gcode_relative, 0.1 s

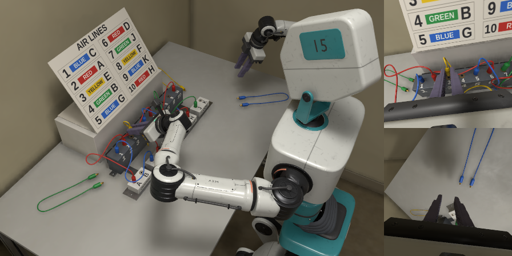R 455 -395 156, 35 0 -94, -67 70 -25, 36. L 664 105 127, 82 1 -57, 1 -100 0, 14. Base. Camera -19 857 1173, 34 -60 -72, -87 -50 1

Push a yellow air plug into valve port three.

T2 G91 G1 X0.1 Y0.2 Z-2.9 A0.0 B0.0 C0.0 S0.0
